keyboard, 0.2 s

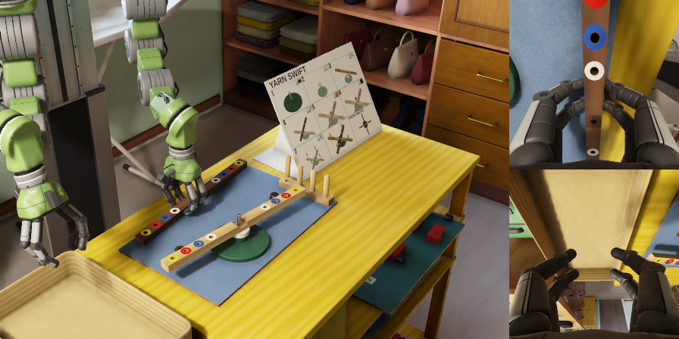R -377 820 1011, 27 94 -21, 61 0 79, 50, tips 18 -33 146, 18 33 147, -18 33 147, -18 -33 147. L -174 960 1376, 0 100 0, -83 0 56, 21, tips 19 18 146, 18 -19 146, -18 -19 146, -18 18 146. Base. Camera 987, 0 53 85, 100 -1 0

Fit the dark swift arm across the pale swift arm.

R> x1 L> d2 r24 s1 e2 x15
